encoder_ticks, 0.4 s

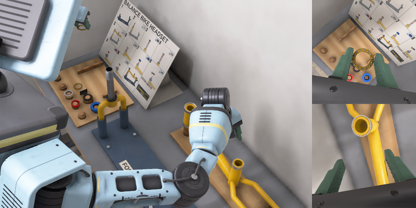R joints 93 37 -66 71 -128 92 -43, 644 -363 188, 18 -26 -95, -92 30 -26, 71. L joints 105 48 -65 105 -122 98 69, 590 294 356, 49 16 -85, 35 -94 2, 38. Torso joints 427. Base. Camera -160 -758 1276, 51 46 -73, 68 -73 2
3109,2474,1303,2851,595,3100,1563,71,3246,2599,1306,3247,665,3162,2832,38,427,0,0,2048

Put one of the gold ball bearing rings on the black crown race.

3109,2474,1303,2851,595,3100,1563,71,3254,2536,1319,3342,686,3165,2820,1,427,0,0,2048
